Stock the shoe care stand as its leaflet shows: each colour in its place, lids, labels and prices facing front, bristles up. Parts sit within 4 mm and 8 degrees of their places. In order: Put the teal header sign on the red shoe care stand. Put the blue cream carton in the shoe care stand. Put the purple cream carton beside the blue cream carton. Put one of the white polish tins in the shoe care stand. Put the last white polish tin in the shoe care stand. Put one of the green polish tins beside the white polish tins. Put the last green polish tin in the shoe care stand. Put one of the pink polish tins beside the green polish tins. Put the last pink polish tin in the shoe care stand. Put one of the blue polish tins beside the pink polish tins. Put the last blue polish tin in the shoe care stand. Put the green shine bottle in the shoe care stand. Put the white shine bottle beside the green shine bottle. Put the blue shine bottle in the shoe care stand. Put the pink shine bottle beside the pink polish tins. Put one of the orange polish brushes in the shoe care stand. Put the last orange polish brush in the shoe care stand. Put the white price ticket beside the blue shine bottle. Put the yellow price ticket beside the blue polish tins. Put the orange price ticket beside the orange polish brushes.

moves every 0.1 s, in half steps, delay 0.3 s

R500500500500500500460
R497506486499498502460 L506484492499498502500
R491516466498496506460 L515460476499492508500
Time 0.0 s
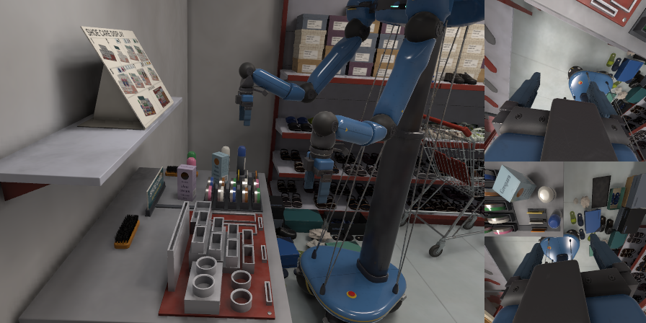C520 R508589621500600501480499598094e582554642 L565613485500600500480500598094e629566532

R489522443496490514500 L520434458494480519500
R495520426493482521460 L523414445489468530500
R511502424489476530462 L526400435486460538500
R526478433487472536500 L527396431480454542500
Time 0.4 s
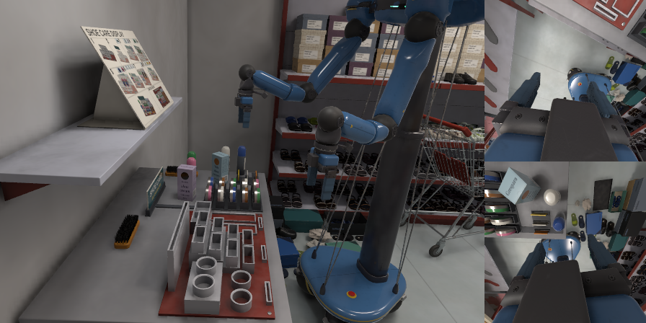C520 R507591615497600500477500597078e582553641 L567607481495600499475500597094e630566531

R544456447485468541500 L528394429476452540500
R558438460484466543500 L528392429473454538500
R568426472484466543500 L531394428470456535500
R571420480485468541500 L530396428468458530500
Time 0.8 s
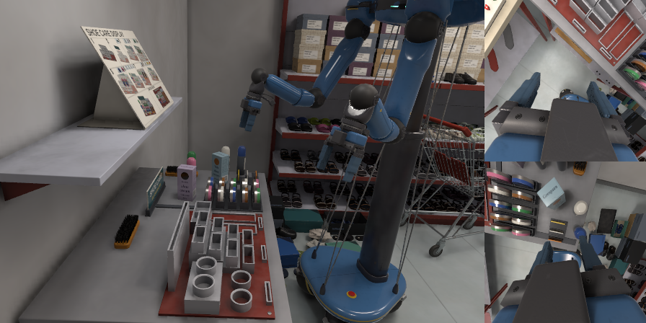C520 R510590599475596489459499591054e591559638 L572585466470593480446500584094e637568531

R574418484484468539500 L527410437476468520500
R576418485484468537500 L521434455486482512500
R577422483483470534500 L514462473
R576426480481472533500 L505484489
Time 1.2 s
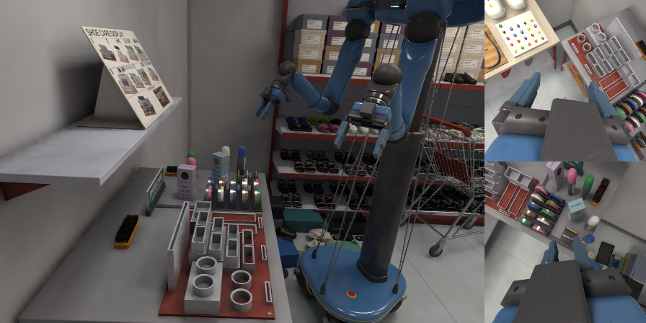C520 R525573594451581468438493578032e611568644 L579561451460577450422500562094e640568530

R566442478484476528500
R551462478488482519500
R529480482491488511500
R510492491
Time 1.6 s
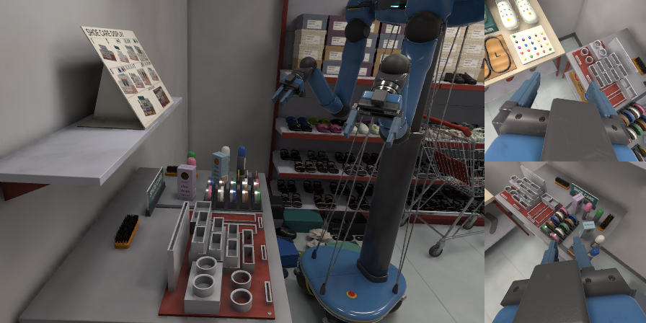C520 R542557589441561447425484564032e627572653 L581554446460573445419500558094e638566526

hold
hold
hold
B501501500
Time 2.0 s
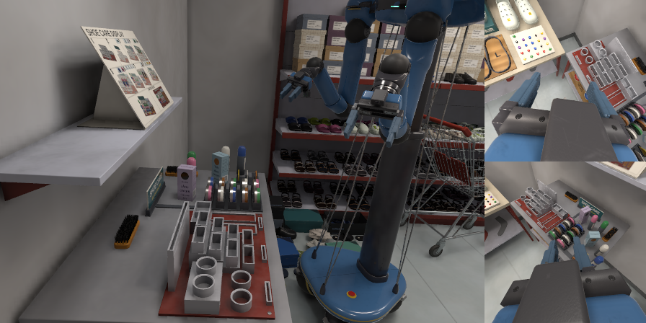C520 R548553586441554440422481559032e633572656 L581554446460573445419500558094e638566526

B504503499
B508506497
B512510496
B515513495
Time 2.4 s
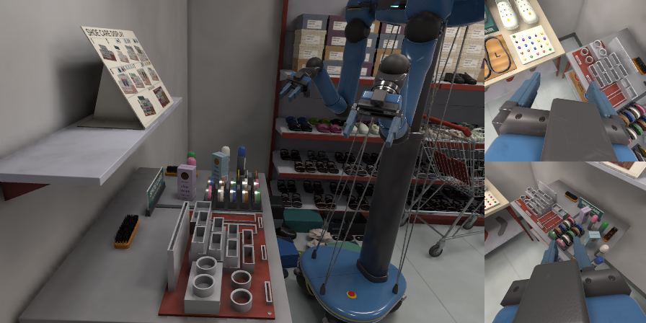C520 R547553586441554440422481560032e633572656 L581554446460573445419500558094e638566525

B519516495
B522519493
B525521492
B528523491
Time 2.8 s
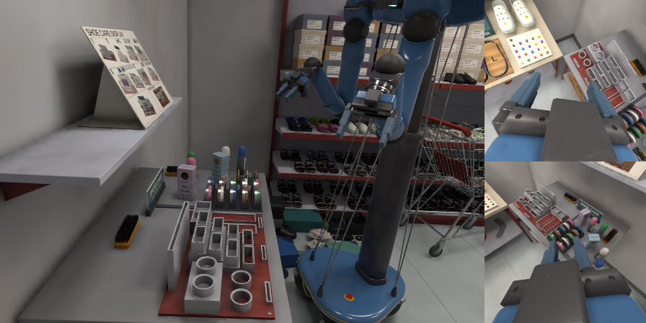C520 R541553581440554441423481561032e628572650 L573554440459573445420500559094e631566519

B531525491
B533527490
B535529489
B536531489
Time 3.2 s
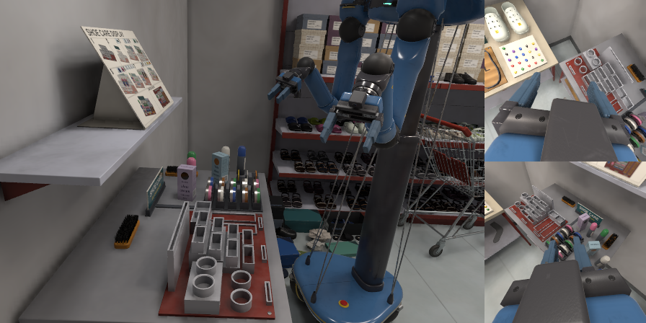C520 R531553572439554442424481563032e619572638 L559554430458573446421500562094e618566507

B538532488
B539532488
B539532488
B539533488
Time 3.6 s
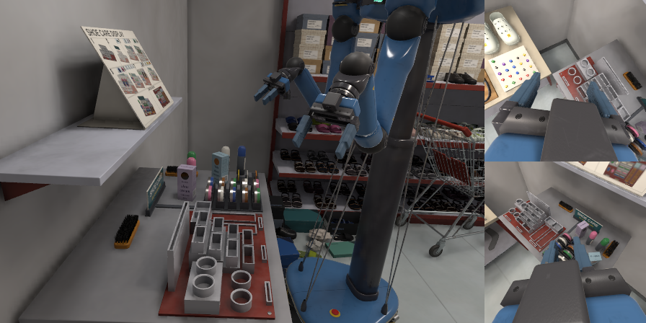C520 R516553560437554444427481565032e607572623 L539554417456573448423500564094e601566492

B540533487
B539532488
B538531488
B537531488
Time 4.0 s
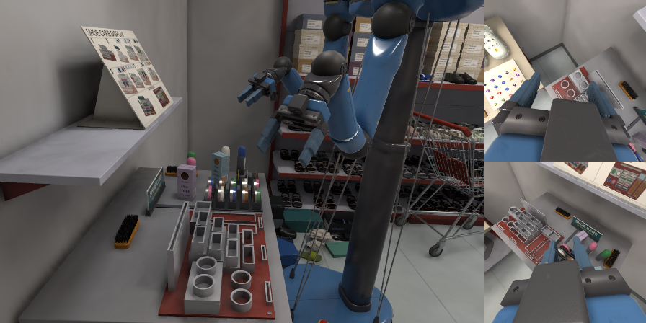C520 R502553549435554447429481568032e596572611 L520554406454573450426500567094e587566481

B535529489
B533528490
B531526491
B529524491
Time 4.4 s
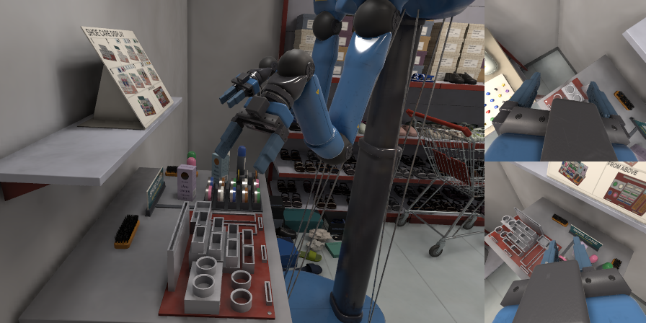C520 R484553537433554449432481571032e579572593 L496554393452573452428500570094e564566463

B526521492
B522519493
B519516494
B516513495
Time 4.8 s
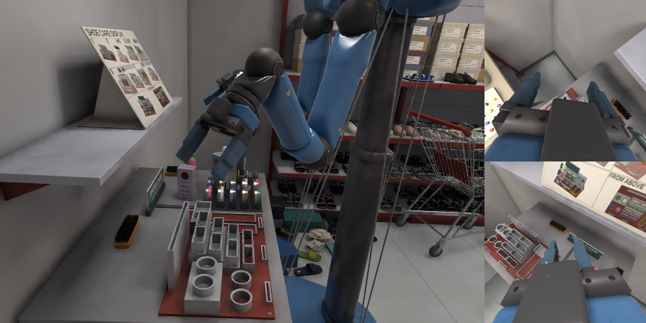C520 R471553529431554451434481573032e568572583 L479555385451573453430500572094e549566453

B512510496
B508507497
B505504498
hold
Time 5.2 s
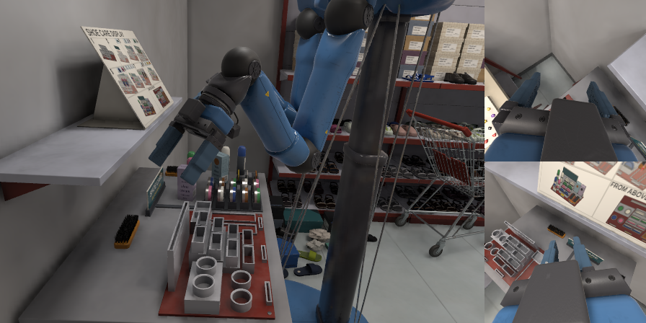C520 R464553525431554452435481574032e562572577 L470555380450573454432500573094e541566448

hold
hold
hold
hold
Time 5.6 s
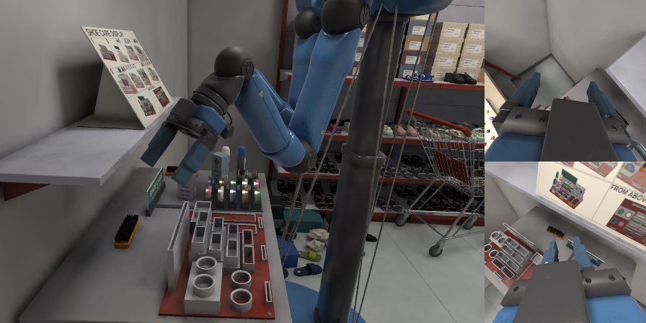C520 R463553524430554453435481574032e561572576 L468554380450573454432500573094e539566447

hold
R498502500 L498502500
R500510500e500510500 L500510500e500510500
R502520500e500524500 L502520500e500522500
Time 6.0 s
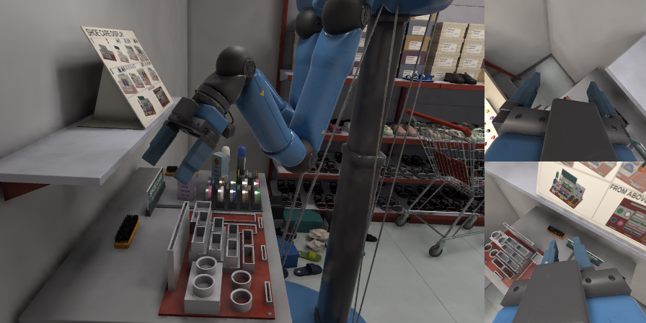C520 R463553524430554453435481574032e561572576 L468554380450573454432500573094e540566447

R502532500e500534500 L502532500e500534500
R500542500e504540501 L500542500e502540502
R500550500e507542504 L500550500e505544505
R500548500e505542503 L500548500e504542503
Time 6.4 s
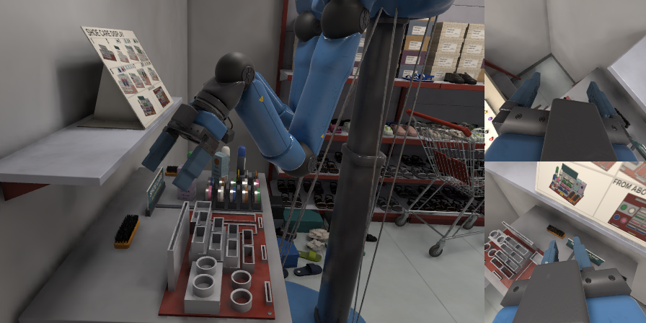C520 R463558524430554453435481574032e561577576 L468559380450573454432500573094e540571447

R500542500e500540500 L500542500e500540500
R500538500e500540500 L500538500e500540500
R500538500e500540500 L500538500e500540500
R500540500e500540500 L500538500e500540500
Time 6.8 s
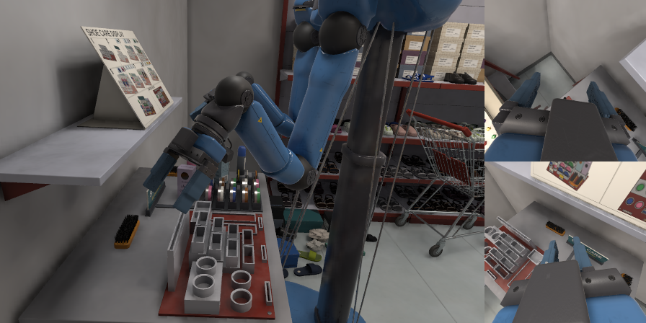C520 R463568524430554453435481574032e562586576 L468570380450573454432500573094e540581448

R500540500e500540500 L500538500e500540500
R502538500e500540500 L500538500e500540500
R502536500e498540500 L502536500e498540500
R500540500e500540500 L502538500e500540500
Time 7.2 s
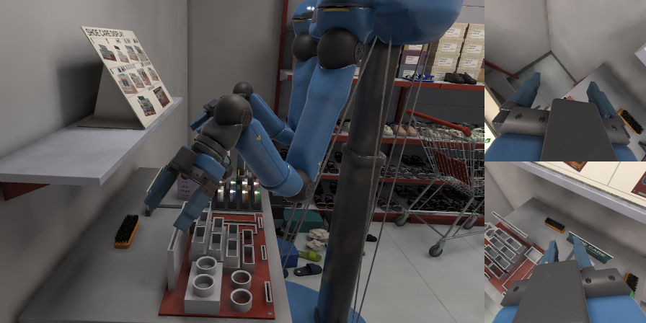C520 R463577524430554453435481574032e562595576 L468579380450573454432500573094e540589448

R500538500e498540500 L500538500e500538500
R500538500e500540500 L500540500e500540500
R500534500e496540499 L500534500e496538497
R500524500e491538496 L500524500e493534494
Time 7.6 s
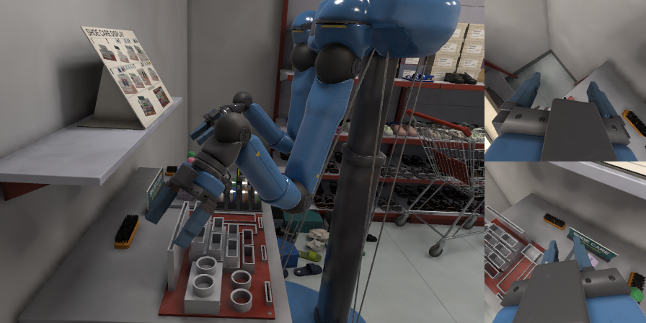C520 R463585524430554453435481574032e562602576 L468586380450573454432500573094e540596448

R500510502e493522496 L500510500e495520495
hold
hold
hold
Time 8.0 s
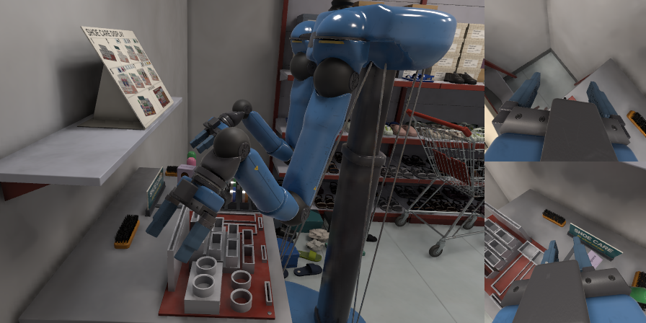C520 R463592524430554453435481574032e561610576 L468593380450573454432500573094e540605447

hold
R491512476
R478522449
R468530426500500502500
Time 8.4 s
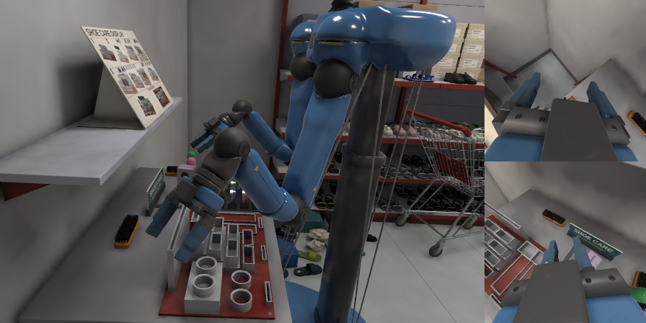C520 R463591524430554453435481574032e561611576 L468593380450573454432500573094e539605447

R461538412 L500502500
R454538405497500504500
R451536402494500507500
R447542408492500509500
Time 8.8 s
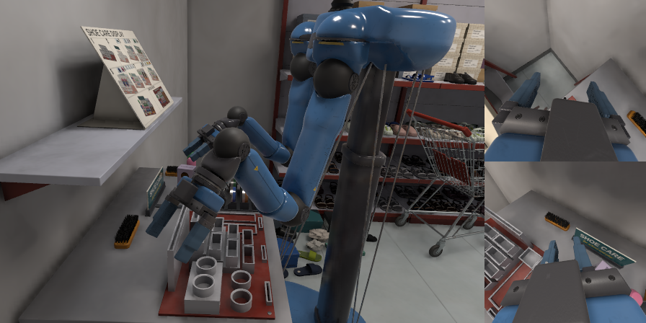C520 R456598509430553453435481574032e555611572 L468593380450573454432500573094e539605447

R442550417493496507500
R440558422498480498500
R441562431507464487500
R442560453512452480500
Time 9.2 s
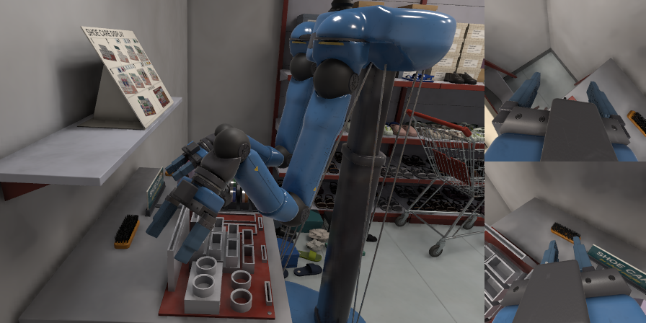C520 R446606491428548450436481574032e548609566 L468593380450573454432500573094e539605447

R449554481513446478500
R454544515515446478500
R462534545516450481500
R472520578513458484500
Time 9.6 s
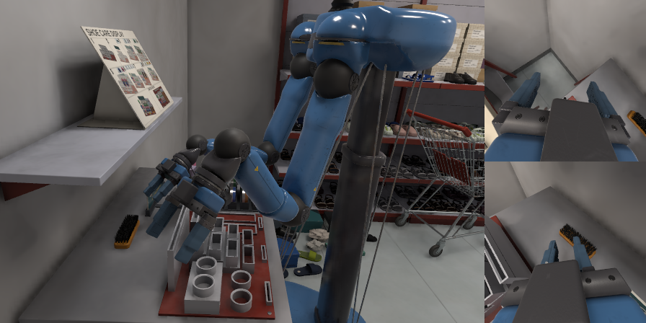C520 R433620478450558436416485552032e532604557 L468593380450573454432500573094e540605447

R480512600511466488500
R485506603510474492500
R493502596507482493500
R496500591505488495500
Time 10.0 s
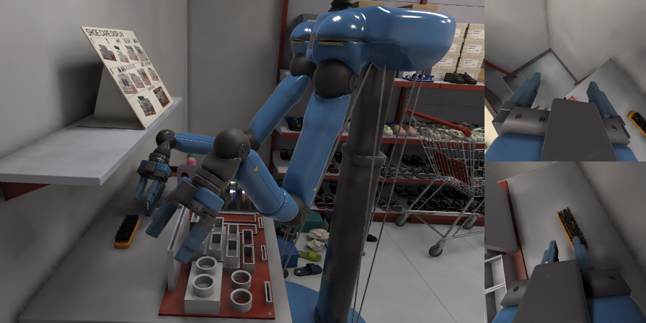C520 R425627490483570431402494518032e512593557 L468593380450573454432500573094e540605447

R498498587505490497500
R501496586505492497500
R502496582503494496500
R502496572502496498500
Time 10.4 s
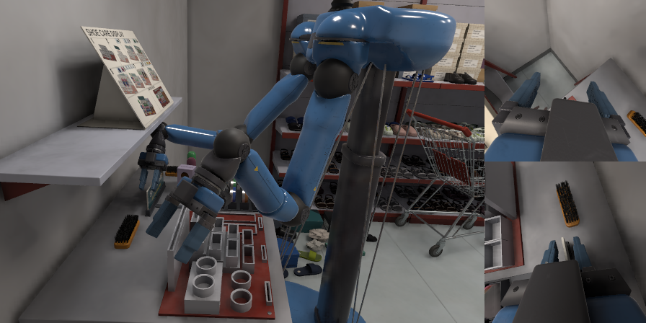C520 R424627514496574433400498504032e505590567 L468593380450573454432500573094e540605447

R503496556
R502498531500498500500
hold
R500500500
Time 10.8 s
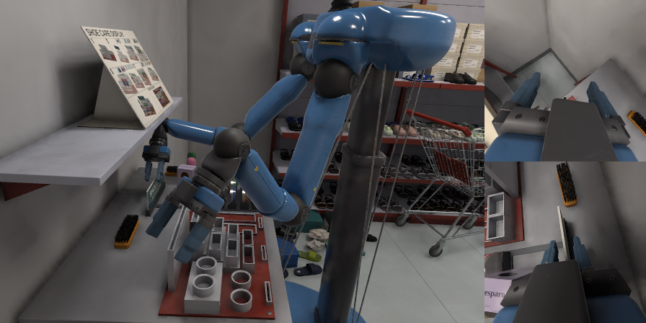C520 R424626530499575434400500500032e504590573 L468593380450573454432500573094e540605447

hold
R500502500
R502520500
R504540501
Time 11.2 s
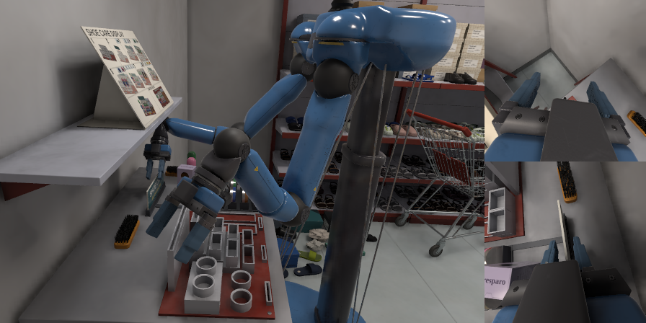C520 R424626531500575434400500500032e504589574 L468593380450573454432500573094e540605447

R502544500
R500536500502500500500
R500520500
hold
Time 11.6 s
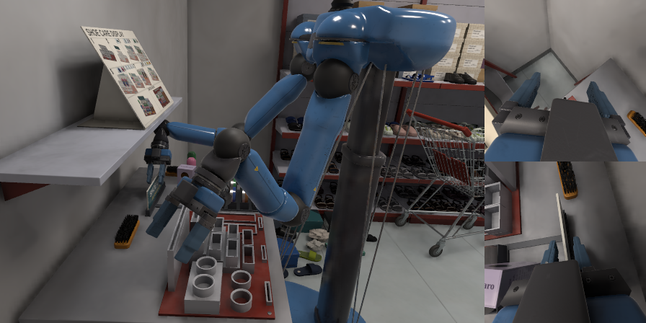C520 R424632531500575434400500500032e504590574 L468593380450573454432500573094e540605447

hold
R500498500500500500468
hold
hold
hold
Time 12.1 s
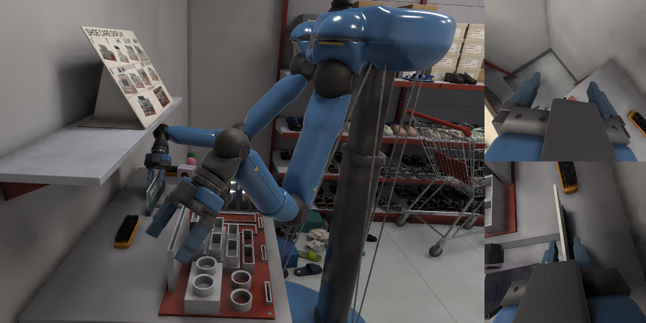C520 R424636531500575434400500499032e504590574 L468593380450573454432500573094e540605447

hold
hold
hold
hold
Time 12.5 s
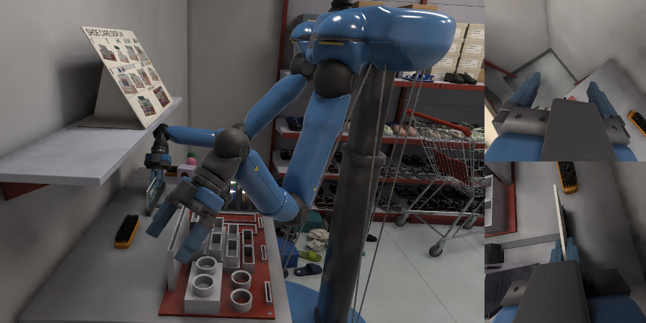C520 R424636531500575434400500499009e504590574 L468593380450573454432500573094e540605447

R500488500
R500476500
R502470500
R500468498498500502500
R493474484496500511500
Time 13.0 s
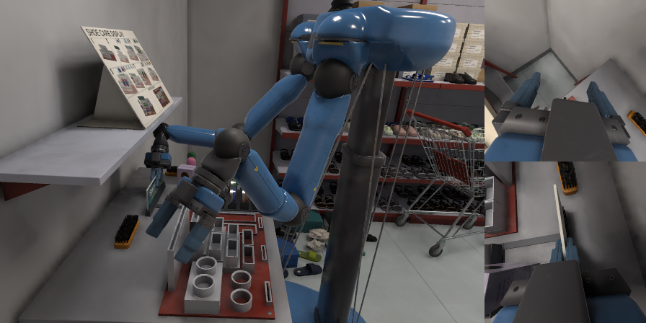C520 R424634531500575434400500499009e504590574 L468593380450573454432500573094e540605447

R482478466491500525500
R476476438485500542500
R474468415479500553500
R488458398473500554500
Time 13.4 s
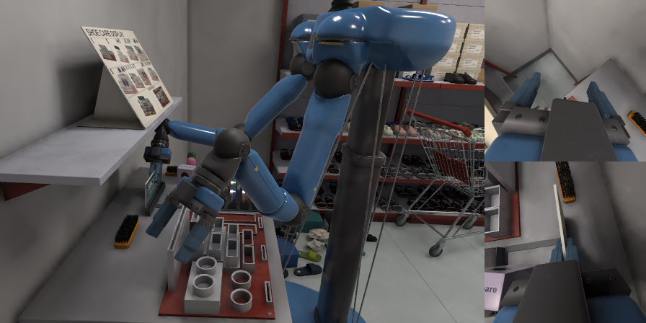C520 R422627527493573432400490500009e506591573 L468593380450573454432500573094e540605447

R506450389467500552500
R529446390469498543500
R546442397472496529500
R558442404477496514500
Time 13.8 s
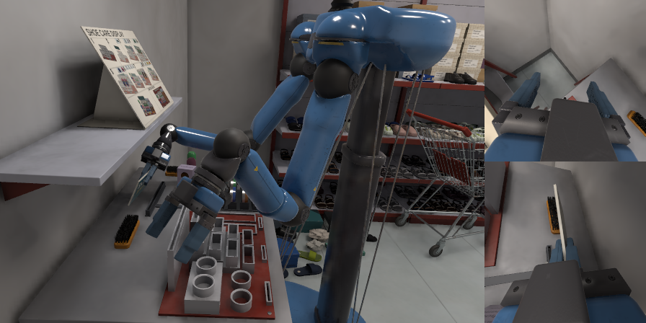C520 R419620509471554421410457503009e513596569 L468593380450573454432500573094e540605447

R569444410482496500500
R575446413490494490500
R576450416498494481500
R575454415506494473500
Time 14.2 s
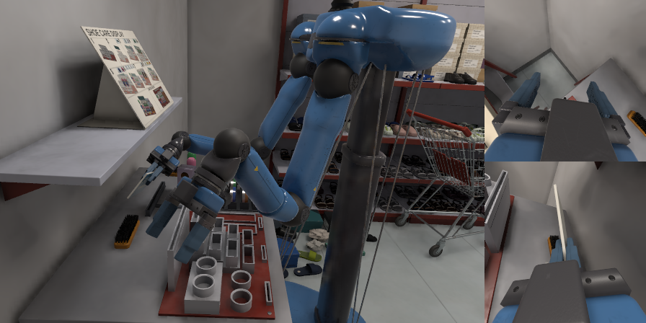C520 R432606484466531411418444512009e526602563 L468593380450573454432500573094e540605447

R573458411511494466500
R570464408520496461500
R566472407529498459500
R556488407537498459500
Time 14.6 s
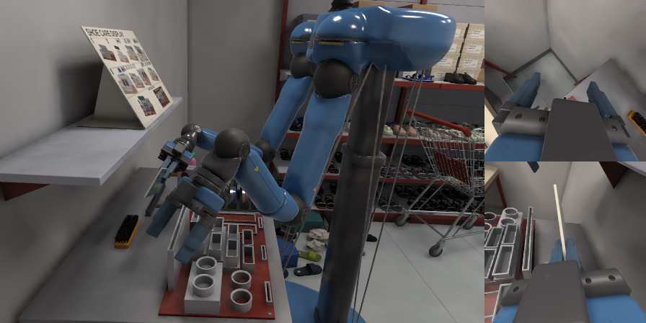C520 R449596464476540411408461507009e527601555 L468593380450573454432500573094e540605447

R544504415541498461500
R529526437535500470500
R516542462525500479500
R507544485513500488500 L500498502
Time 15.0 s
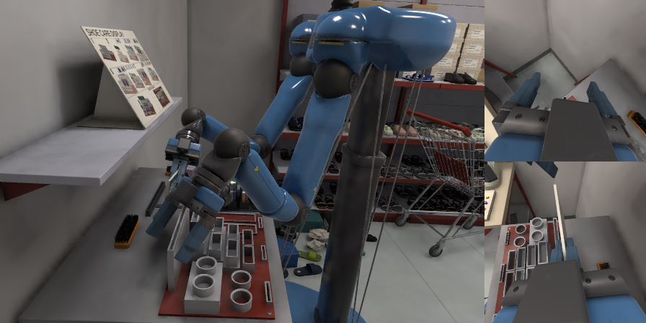C520 R461593444493567426401490500009e519589537 L468593380450573454432500573094e540605447

R502534498
R500520502
R500506500
hold
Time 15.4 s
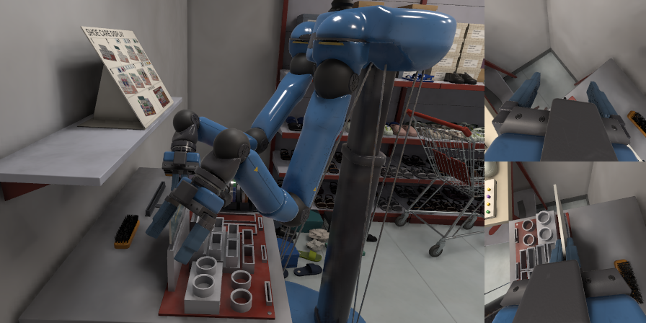C520 R464602439500575434400500499009e517584531 L468593380450573454432500573094e539605447

hold
hold
hold
hold
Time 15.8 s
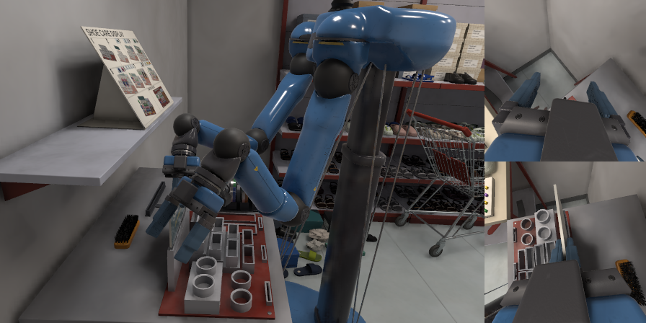C520 R464603438500575434400500500009e517584531 L468593380450573454432500573094e539605447

R502496502
hold
hold
R500500500
hold
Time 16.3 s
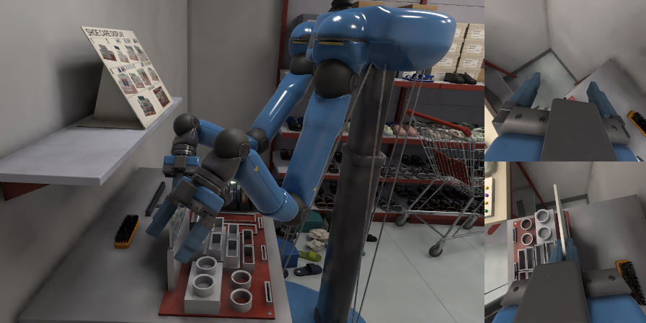C520 R464603439500575434400500500009e517585531 L468593380450573454432500573094e539605447

R500500500
R500504500
R500512500
R502520502
R502522502
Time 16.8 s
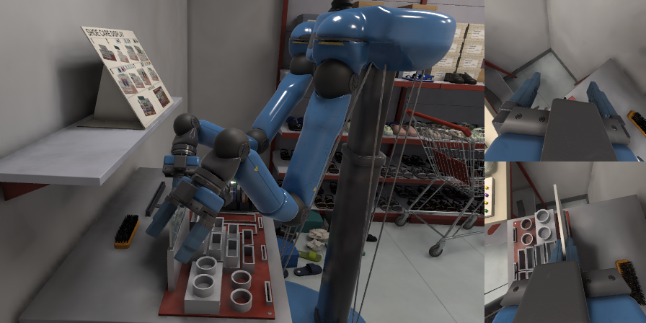C520 R464603439500575434400500500009e517585531 L468593380450573454432500573094e539605447

R500522500
R500518500
hold
hold
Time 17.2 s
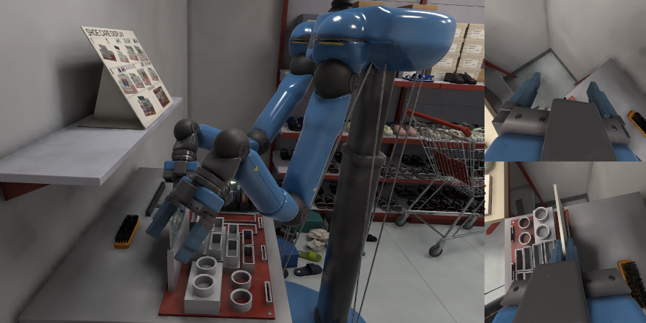C520 R464608439500575434400500499009e518586532 L468593380450573454432500573094e539605447

hold
hold
R500502502500500500515
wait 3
R500498500
